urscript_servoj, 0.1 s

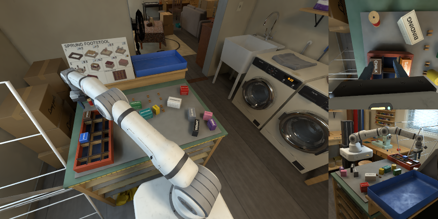R joints -33 66 35 -1 76 28, 701 413 125, 5 1 -100, 10 -100 -1, 56. Torso joints 544. Base. Camera -1 127 715, 65 -20 -73, -30 -95 0
servoj([-0.5757, 1.1536, 0.6086, -0.0142, 1.3303, 0.4828])
rq_move(124)
set_torso([0.544])
set_base([0.000, 0.000, 0.0000])

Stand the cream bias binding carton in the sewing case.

servoj([-0.5177, 1.1558, 0.6026, -0.0244, 1.2769, 0.2840])
rq_move(118)
set_base([0.000, 0.000, -0.0002])
